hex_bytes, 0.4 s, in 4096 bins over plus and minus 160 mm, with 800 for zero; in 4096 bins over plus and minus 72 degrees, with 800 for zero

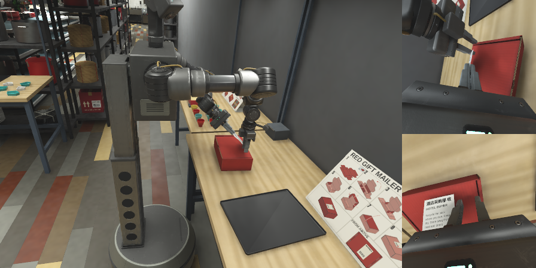R 277 665 1084, 1 100 0, 11 0 -99, 28. L 209 610 1155, 71 56 -42, -64 76 -7, 0. Base. Camera 787, 3 48 88, 100 -6 0

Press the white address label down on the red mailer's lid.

7FB7EE800800800800BF17E19C4843800800800FF7800800800
